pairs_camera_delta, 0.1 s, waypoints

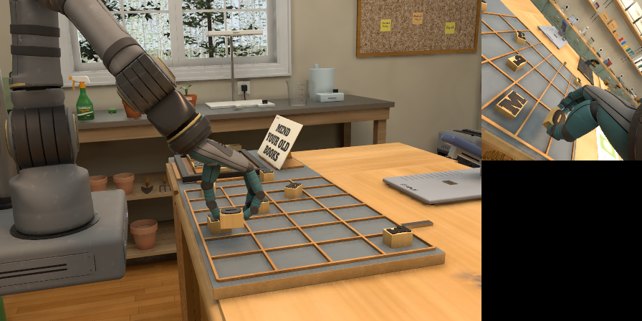R -14 74 648, 3 97 23, 100 -5 8, 29, tips 13 18 104, 17 60 105, 3 60 105. Base. Camera 297, -4 -97 -23

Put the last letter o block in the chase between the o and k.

position x=-4 y=-25 z=+7 rotation rx=-0.1 ry=-5.2 rz=-1.1 grip=-14 thumb thumb_x=+1 thumb_y=+12 thumb_z=-3 index index_x=+0 index_y=-9 index_z=-2 middle middle_x=+0 middle_y=-5 middle_z=-1 | base forward=+0 left=+0 turn_left=+0.0
